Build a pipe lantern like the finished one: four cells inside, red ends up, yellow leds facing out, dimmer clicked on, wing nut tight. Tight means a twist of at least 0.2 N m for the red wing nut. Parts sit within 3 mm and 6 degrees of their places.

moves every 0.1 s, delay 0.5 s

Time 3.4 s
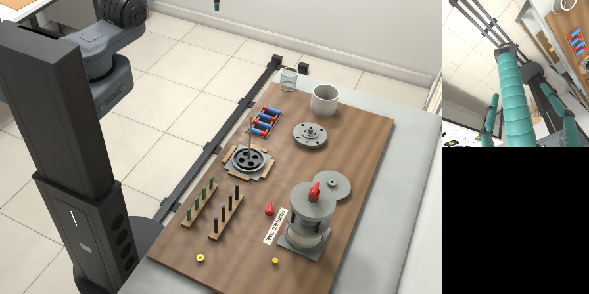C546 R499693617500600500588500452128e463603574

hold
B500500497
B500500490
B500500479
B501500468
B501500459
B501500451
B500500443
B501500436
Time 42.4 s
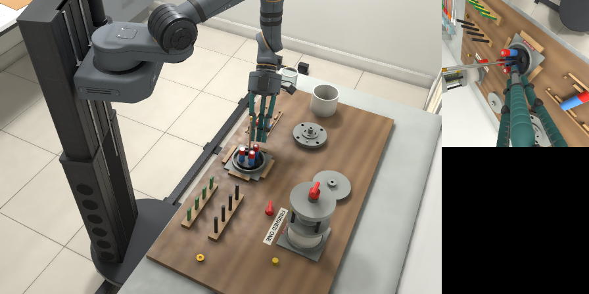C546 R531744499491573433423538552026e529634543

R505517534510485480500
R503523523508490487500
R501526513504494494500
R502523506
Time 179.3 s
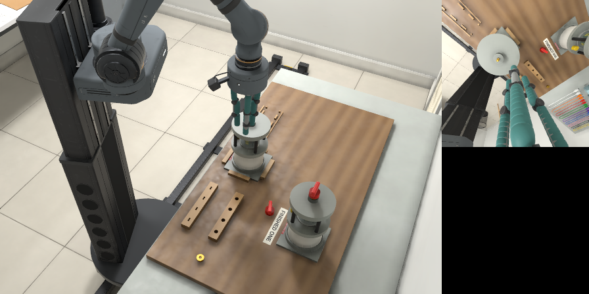C546 R516709471500600500588499453031e474595477

R482520458
R483521458
R483522459
R483524459
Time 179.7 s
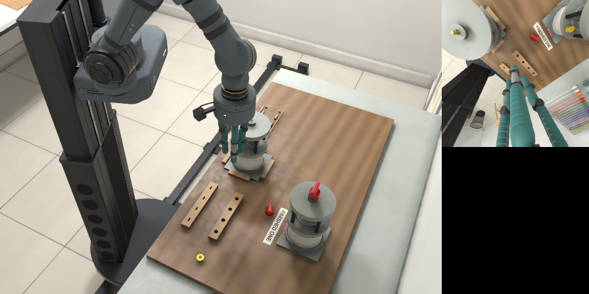C546 R507716451500600500588500453031e471597466

R484525459e494522471
R484526461
R484527463
R486529464499501500500
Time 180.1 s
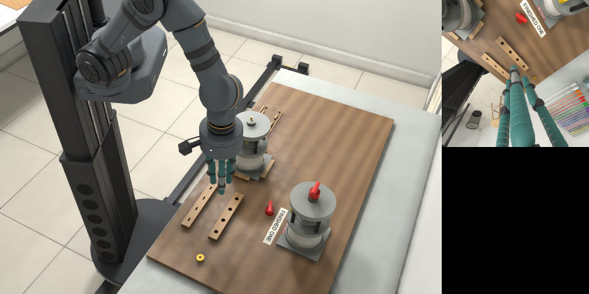C546 R499725432500600500588500453031e470603453

R488530468
R491528477
R495525487
R499521495
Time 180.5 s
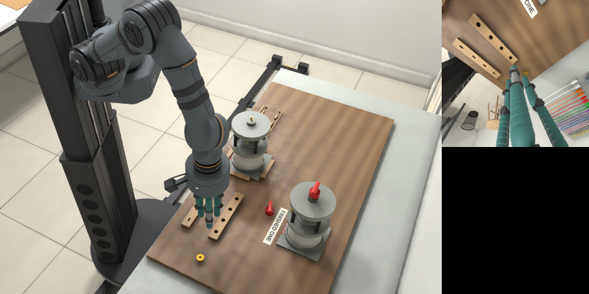C546 R491736415500600500588500453031e468613440

R501516499
R501509501
hold
hold
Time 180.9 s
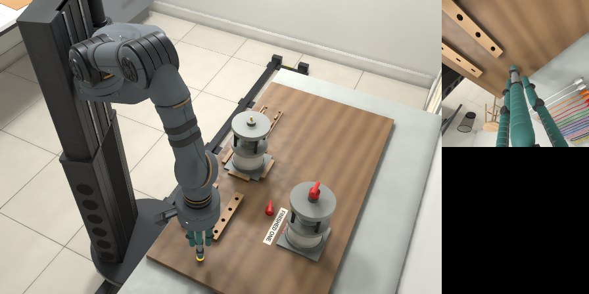C546 R486749403500600500588500452031e467625428

hold
R500500500
hold
hold
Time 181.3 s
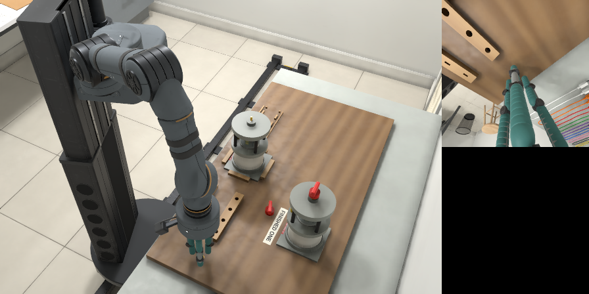C546 R486755402500600500588500452031e468630426

R500506500
R500511500500500500480
R500508500
R500502499
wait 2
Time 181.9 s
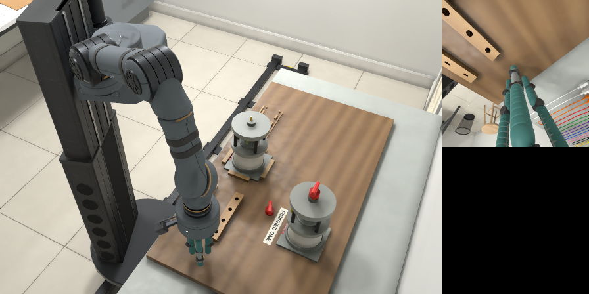C546 R486755402500600499588500452031e468630426

hold
R500500500500500500492
hold
hold
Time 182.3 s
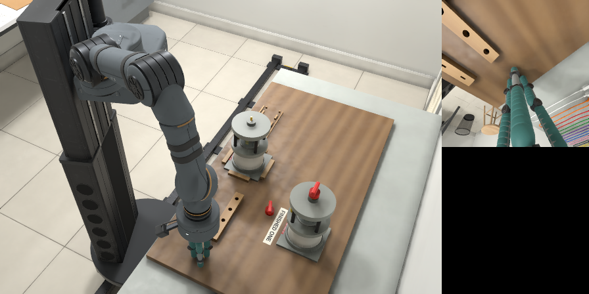C546 R486758402500600499588500452019e469633425

hold
hold
R501491501
R502482503
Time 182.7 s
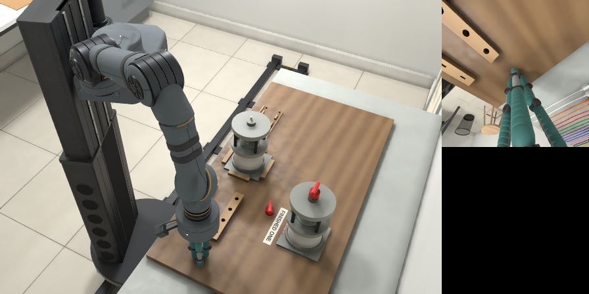C546 R486758402500600499588500452018e469633425

R505477512
R508476522
R512474530
R515473536
R517473539
R517474541e505478531
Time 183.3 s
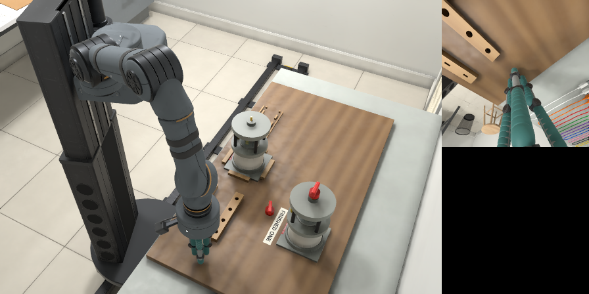C546 R487754402500600499588499452018e468629426

R517475542e503479532
R516475542
R517476542
R518476542
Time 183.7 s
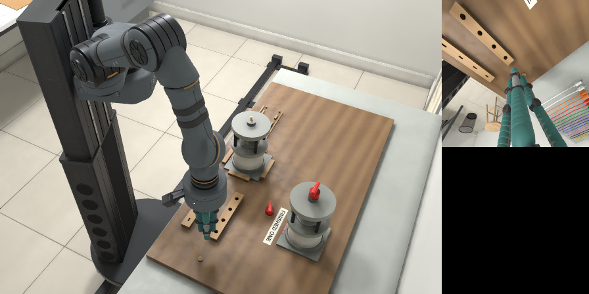C546 R492743415500600498588499452018e471618436

R518477542501499500500
R518477542
R518478543
R518478543
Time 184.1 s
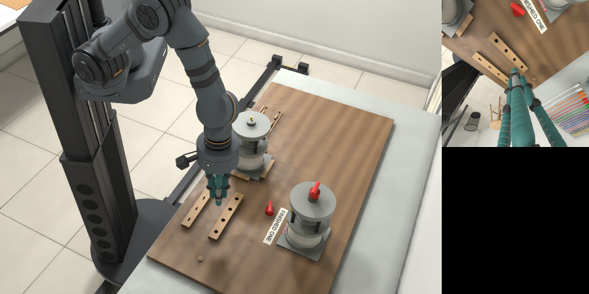C546 R499731433500600498588499452018e472607451

R518479543
R518480543
R518482541
R516486538
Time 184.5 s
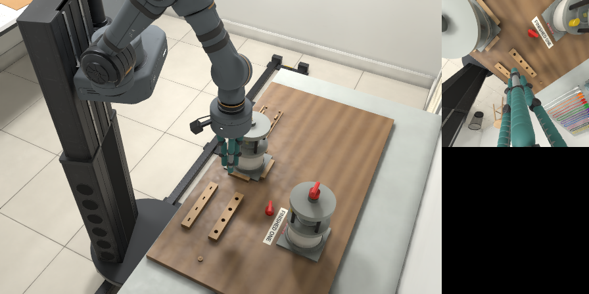C546 R508720452501600499588499453018e473600464

R513492532
R511498525
R506505514
R502510505
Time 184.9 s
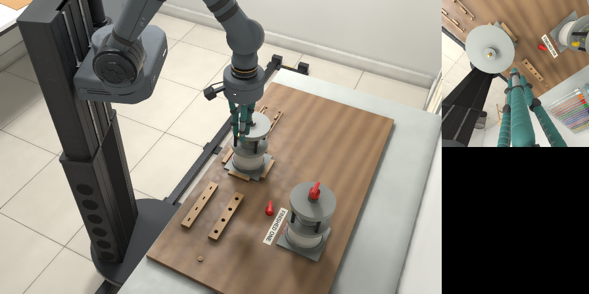C546 R516711471501600499588499453018e474595476

R500508501
hold
hold
hold
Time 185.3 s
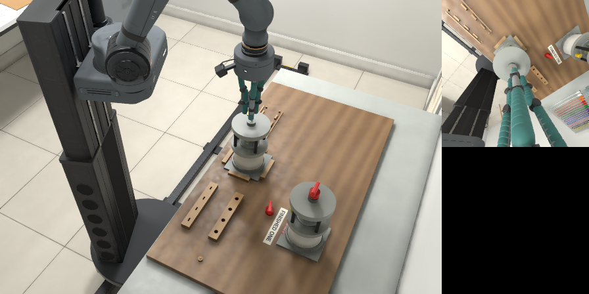C546 R522707485500600499588499453018e478594483

hold
hold
hold
R500502500
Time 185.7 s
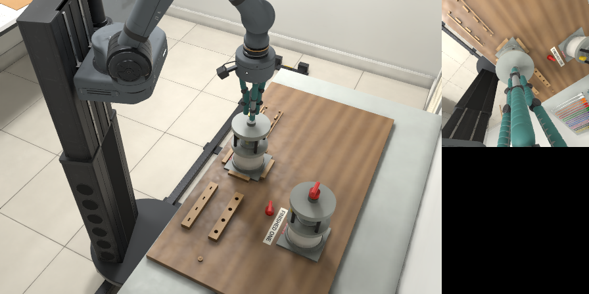C546 R523710487500600500588500453018e480595483

R500505500
R500506500
R500505500
hold
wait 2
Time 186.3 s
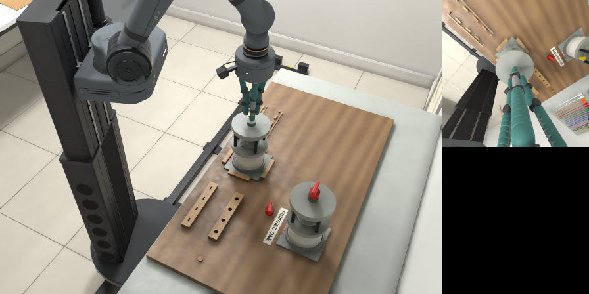C546 R523710487500600500588499453018e480595483

R500504500e501505499
R500508500500500500510
R499506499500500500509
hold
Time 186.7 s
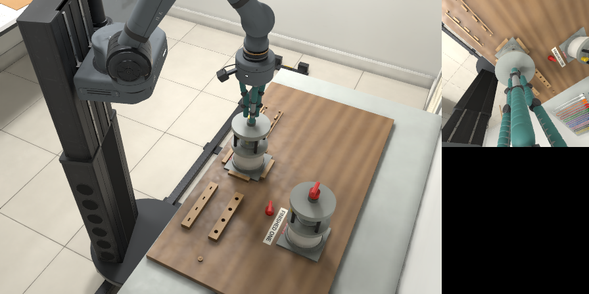C546 R523712487500600500588499453018e481596483

R500500500
hold
hold
R500491500
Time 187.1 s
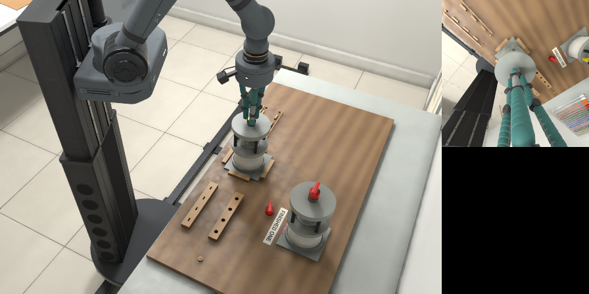C546 R523714487500600499588500453019e482598483

R501482499
R503482493500499500500
R504488484500498500503
R508499472500497500500
R512510462500495500500
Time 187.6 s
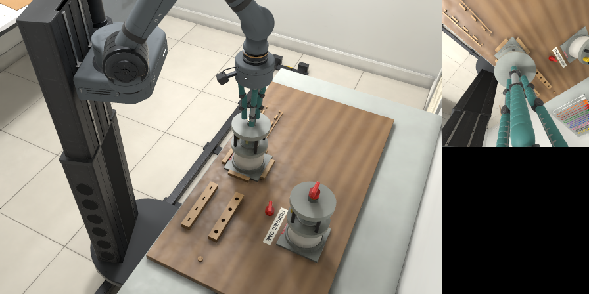C546 R522714487500600500588500453027e482598483

R513520458500493500500
R513526458500491500500
R512529460500491500500
R512531461499492500500
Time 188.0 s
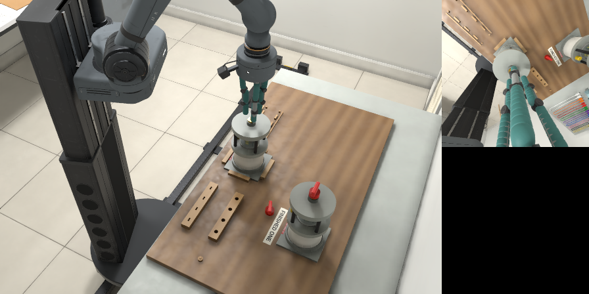C546 R523707483501600500589499454028e478595481

R512534463499492499500
R511537466499491499500
R509539468499491499500
R509540472499492499500
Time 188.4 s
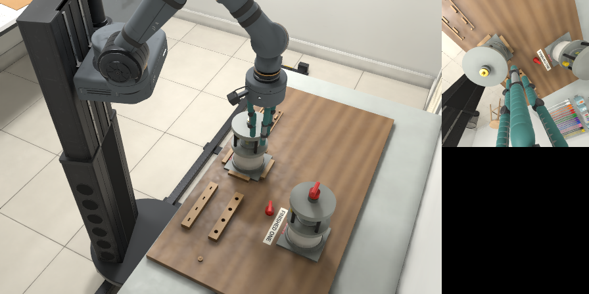C546 R528715466500600500593500463030e486601472

R507538480499495499500
R505534488
R503526495499499499500e505522495
R501518499
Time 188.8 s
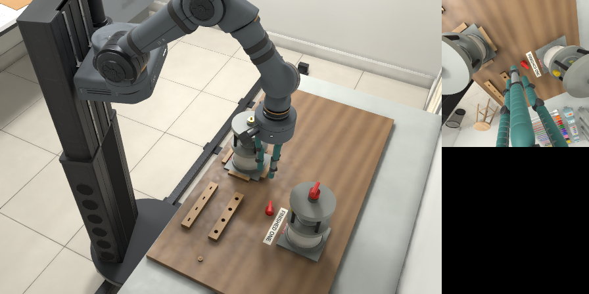C546 R533730449499600500597501476030e495613462

R499509500
hold
hold
hold
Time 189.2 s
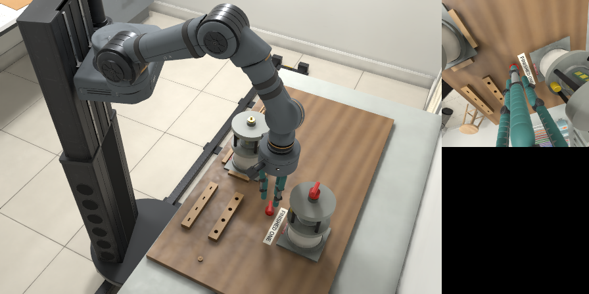C546 R536746439499600500599501483030e502627454

hold
R500505501
R500509501
R501509500
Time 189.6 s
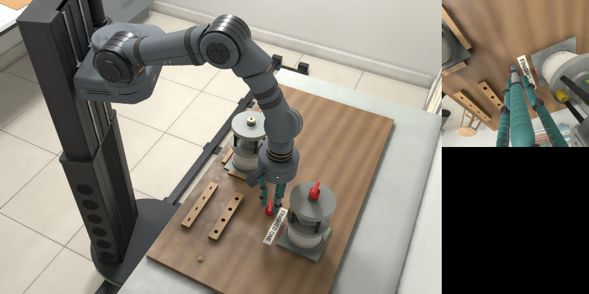C546 R536751439500600500599500484030e503631453

R501508500
R500505500
hold
hold
R500500500500500499478
